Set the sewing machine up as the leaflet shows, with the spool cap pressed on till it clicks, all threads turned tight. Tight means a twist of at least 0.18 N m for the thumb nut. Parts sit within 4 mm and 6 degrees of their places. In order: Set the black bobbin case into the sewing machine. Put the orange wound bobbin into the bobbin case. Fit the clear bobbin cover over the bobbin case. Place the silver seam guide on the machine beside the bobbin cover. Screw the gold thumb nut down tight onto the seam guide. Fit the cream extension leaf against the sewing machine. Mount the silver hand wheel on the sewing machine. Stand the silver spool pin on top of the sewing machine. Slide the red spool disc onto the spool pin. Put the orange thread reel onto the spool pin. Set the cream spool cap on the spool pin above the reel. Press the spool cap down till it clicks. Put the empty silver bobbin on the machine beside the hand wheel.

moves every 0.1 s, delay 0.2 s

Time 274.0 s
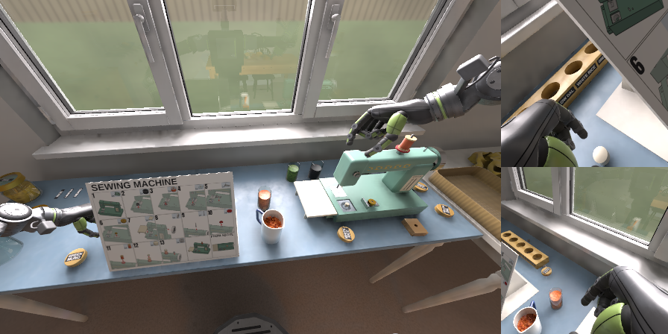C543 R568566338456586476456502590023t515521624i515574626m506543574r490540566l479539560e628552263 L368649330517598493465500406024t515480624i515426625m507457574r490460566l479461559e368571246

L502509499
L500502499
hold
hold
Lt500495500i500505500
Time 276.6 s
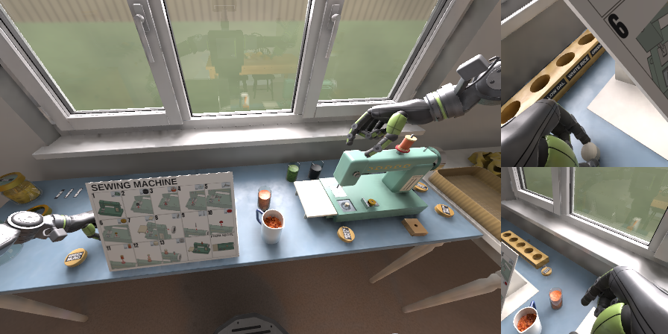C543 R568566338456586476456502590023t515521624i515574626m506543574r490540566l479539560e628552263 L369656329517598494465500406010t516472624i516438625m507457565r490460558l479460553e369574247

L500472497
L501464493m500499499r499499499
L502454486500501500500
L503446479
L504443477
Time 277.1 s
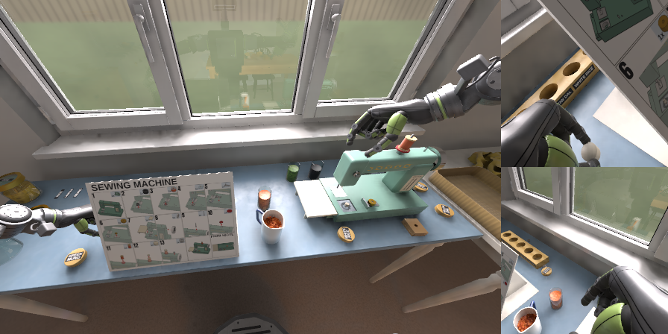C543 R568566338456586476456502590023t515521624i515574626m506543574r490540566l479539560e629552263 L369645328516598494465500406010t516472624i516438625m507455563r490458557l478459551e367569242

L507444477
L513448481
L520453487500501499500
L528461493
L536467498
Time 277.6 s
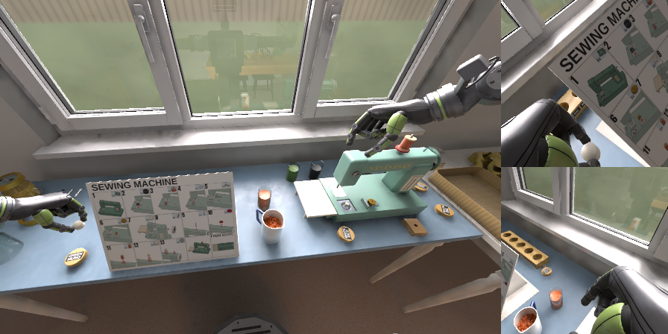C543 R568566338456586476456502590023t515521624i515574626m506543574r490540566l479539560e628553264 L373616317516599494464500407011t516472624i516438625m507455562r490458556l478459551e364557225

L546474504499501500500
L553480509
L558484512
L560485513
Re499500500 L560485513500501499500e501504534
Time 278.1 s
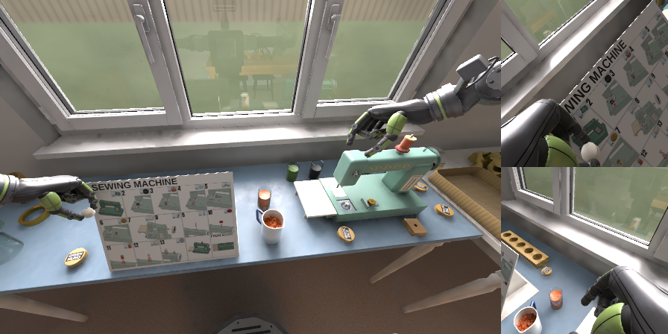C543 R568566338456587476456502590023t515521624i515574626m506543574r490540566l479539560e628552264 L394599317516598493463499407011t516472624i516438625m507455562r490458556l478459551e364555225

L560485513e503502540
L560484513
L561485513
L560484513
L560485512501501500500
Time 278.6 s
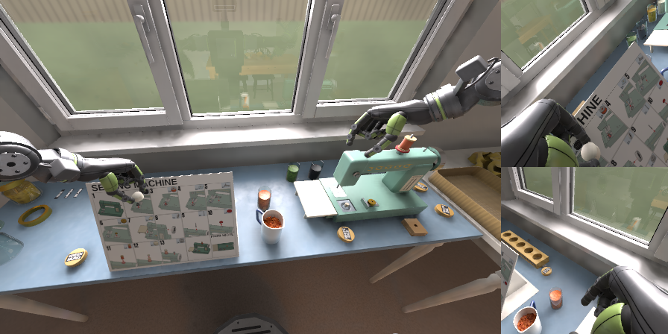C543 R568566338456586476456502590023t515521624i515574626m506543574r490540566l479539560e628553264 L427592324516598492461499408011t516472624i516438625m507455562r490458556l478459551e366558245

L559485512e527493554
L559485512e532490553
L560485513e536489550
L560486512500500499500
L559484512
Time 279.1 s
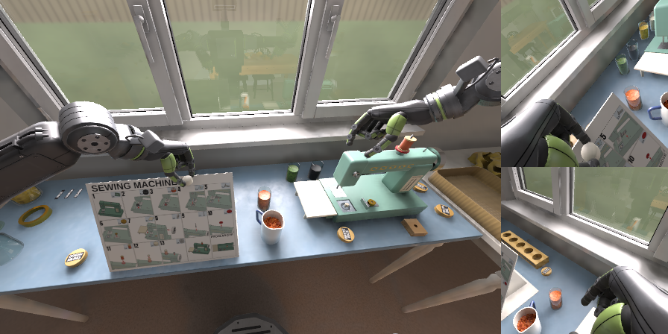C543 R568567338456586476456502590023t515521624i515574626m506543574r490540566l479539560e628553263 L461584331516599493461500408011t516472624i516438625m507455562r490458556l478459551e379556275

L559485512
L559485513501501500500
L558485512e552484527
L554485511
L549487509
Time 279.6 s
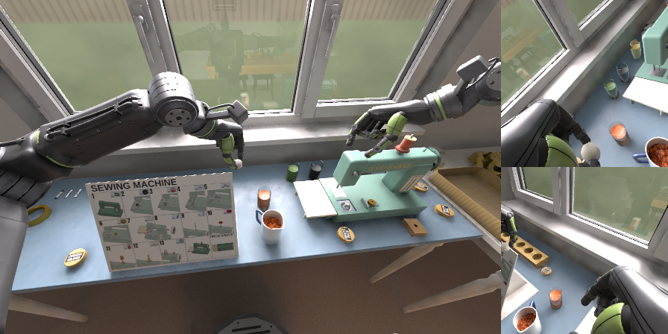C543 R567567338456586476456502590023t515521624i515574626m506543574r490540566l479539560e628553263 L494576339516598493460499408011t516472624i516438625m507455562r490458556l478459551e405550297

L538490507
L525492505
L511495502500501499500
hold
L499499499
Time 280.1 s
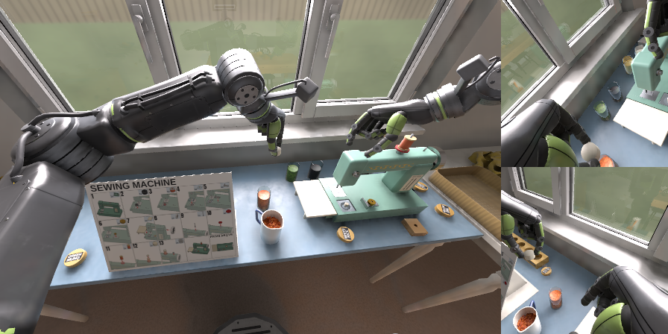C543 R567566338456586476456502590023t515521624i515574626m506543574r490540566l479539560e627553263 L518570344515599493460500408011t516472624i516438625m507455562r490458556l478459551e428543305

hold
hold
B501497500
L499499498 B502491500
B503484500
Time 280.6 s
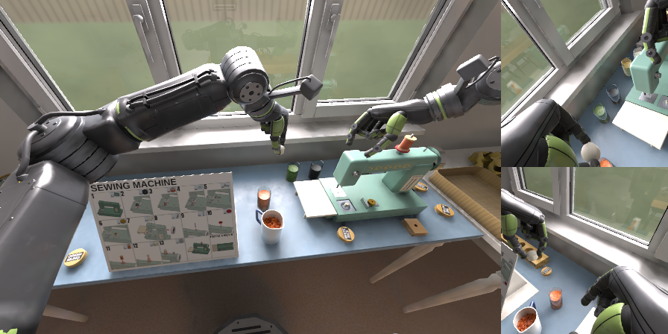C543 R567566338456586476456502590023t515521624i515574626m506543574r490540566l479539560e628553263 L519570344516598493459500409011t516472624i516438625m507455562r490458556l478459551e429543305

B504477500
Li501509497r500499499 B505471500
B506466499
B507461499
B507456500
